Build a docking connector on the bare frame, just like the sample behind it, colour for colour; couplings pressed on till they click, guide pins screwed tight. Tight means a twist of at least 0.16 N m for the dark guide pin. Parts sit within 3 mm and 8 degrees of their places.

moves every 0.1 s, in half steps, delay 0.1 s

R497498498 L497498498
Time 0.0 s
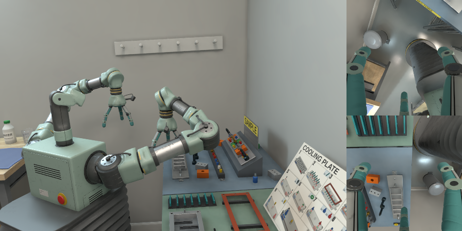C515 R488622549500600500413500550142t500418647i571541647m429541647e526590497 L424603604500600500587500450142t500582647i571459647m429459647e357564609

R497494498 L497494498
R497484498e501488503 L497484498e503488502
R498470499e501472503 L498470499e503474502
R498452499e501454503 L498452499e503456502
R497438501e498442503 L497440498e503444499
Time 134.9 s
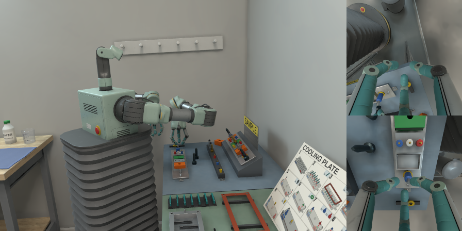C515 R503649644500600500413500549026t500479646i518512646m483511645e536595582 L467649686500600499484501599027t500522647i519489647m481489646e404590717

R621456415 L634560461501522498500
R628464411m499500500 L613550467501516498500
R631468411 L587538476501510498500
R630472412 L552522486
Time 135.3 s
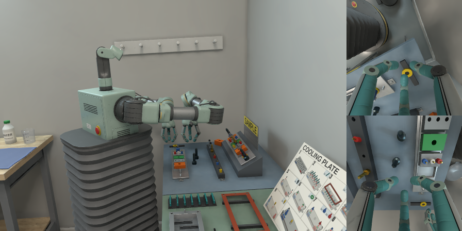C515 R521641632500600500413500549029t500478647i519512647m481512647e543588565 L488659680500600499496501600027t500522647i519489647m481489646e424595709

R630476412
R626480415
R622482417
R605484428
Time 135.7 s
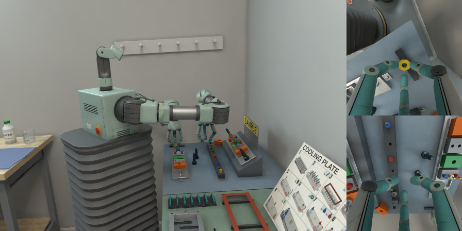C515 R542638619500600500413500549030t500477647i520512647m480512647e545583548 L495662678500600500498500600027t500522647i519489647m481489646e430597705

R585488442
R553492463
hold
hold
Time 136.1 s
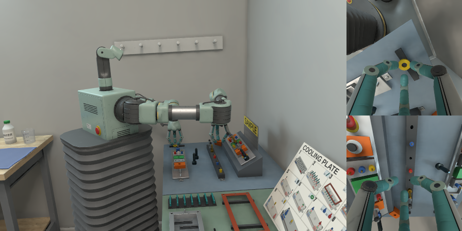C515 R557636609500600500413500549030t500477647i520512647m480512647e545580539 L495662678500600500498500600027t500522647i519489647m481489646e430597705

hold
hold
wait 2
L497506501
L496512503502502501500
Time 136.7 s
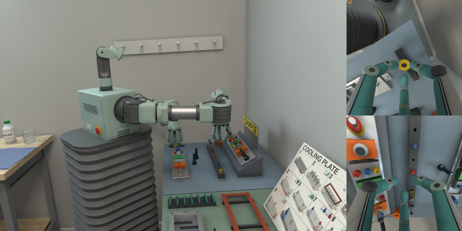C515 R558636608500600500413500549030t500477647i520512647m480512647e545580538 L495662678500600500498500600027t500522647i519489647m481489646e430597705

L496514503
hold
L497502501500500500500
hold
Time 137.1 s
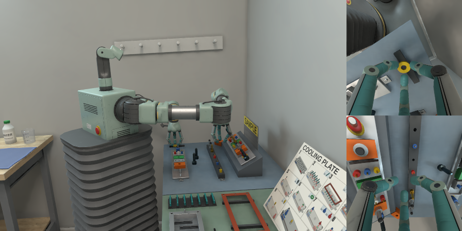C515 R558636608500600500413500549030t500477647i520512647m480512647e545580538 L495664679500600500499500600027t500522647i519489647m481489646e430598705

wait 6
Lt500495500i496503500m504502500
hold
Lt500494500i496502500m504502500
Lt500495500i495502500m504502500
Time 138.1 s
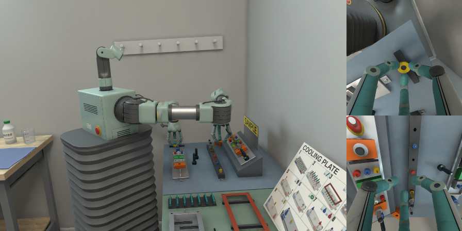C515 R558636608500600500413500549030t500477647i520512647m480512647e545580538 L495664679500600500499500600021t500518647i516491647m483491647e430598705

Lt500494500i495502500m504502500
Lt500494500i495503500m505503500
R498498499 Lt500494500i499501500m501500500
Lt500496498i495503497m505503497
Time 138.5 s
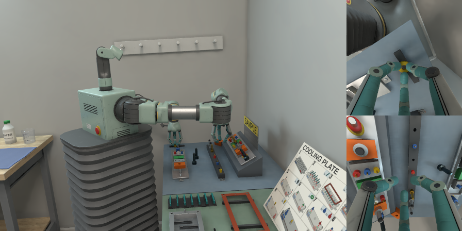C515 R558636608500600500413500549030t500477647i520512647m480512647e545580538 L495664679500600500499500600014t500513648i514492648m486492648e430597705

Lt500494495i491506494m509505494
L496502500t500491494i487508492m513508493
hold
hold
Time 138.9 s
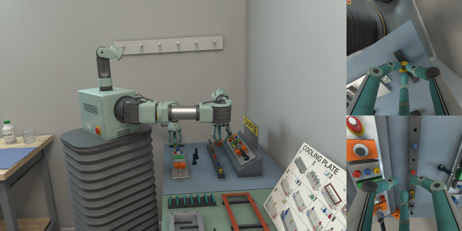C515 R558636608500600500413500549030t500477647i520512647m480512647e545580538 L495664679500600500499500600014t500513647i514492647m486492647e430597705

R469496501500494500500 L496496500
R437496501500488500500 L493490501
R395498503500478500500 L481470496
R363498503500472500500 L465446492
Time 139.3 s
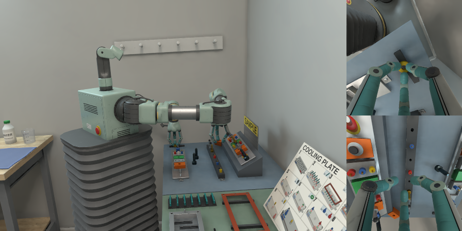C515 R554636608500600500411500546030t500477647i520512647m480512647e545580538 L495663679500600500499500600014t500513647i514492647m486492647e430597705

R339498501500468500500 L438426484500502500500
R327496501500468500500 L414414477500504500500
R325498500500466500500 L392412471500506500500
R332498502500468500500 L382412468500506500500
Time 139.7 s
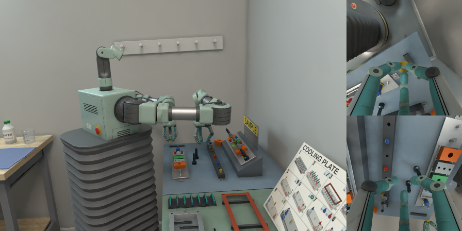C515 R530636608501600500405501531030t500478647i520512647m480512647e545582539 L486653676500600500500500600014t500513647i514492647m486492647e425592709

R353498500499472502500 L378418468500506500500
R381498500499480502500 L382424468499506502500
R423498498 L396438473
R457498499 L416450478
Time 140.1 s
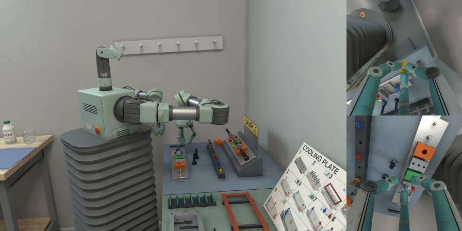C515 R508636609501600500401501517030t500478647i520512647m480512647e545584548 L468641672501600501503499600014t500513647i514492647m486492647e415585714

L444468485
hold
hold
hold
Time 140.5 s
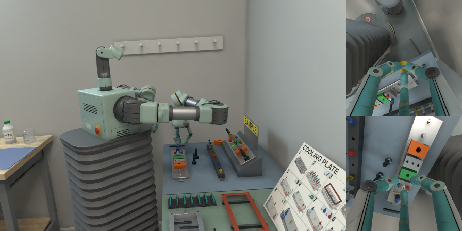C515 R505636609500600500401500516030t500478647i520512647m480512647e545585552 L460636669500600500504500600014t500513647i514492647m486492647e409582717

hold
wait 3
L500498496
hold
hold
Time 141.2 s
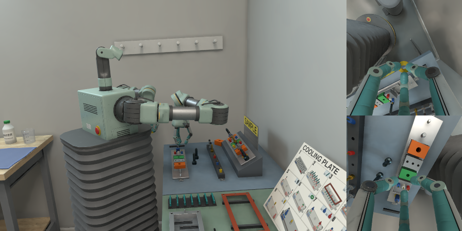C515 R505636609500600500401500516030t500478647i520512647m480512647e545585552 L460636669500600500504500600014t500513647i514492647m486492647e409582717

hold
hold
B500500498
B500500492
B500500482
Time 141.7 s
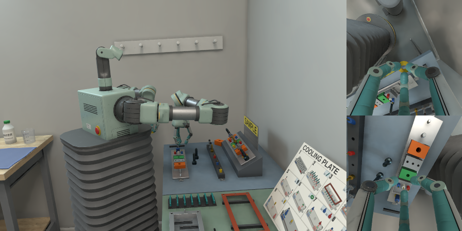C515 R505636608500600500401500516030t500478647i520512647m480512647e545585551 L460636669500600500504500600014t500513647i514492647m486492647e409582716

R499498497 B500500471
B499500461
L499496497 B499500452
B499500444
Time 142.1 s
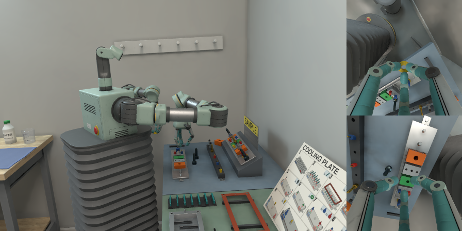C515 R507636600500600500403500525030t500478647i520512647m480512647e542585542 L467636664500600500512500599014t500513647i514492647m486492647e419582716

B500500436
B500500429
B499500423
B499501418
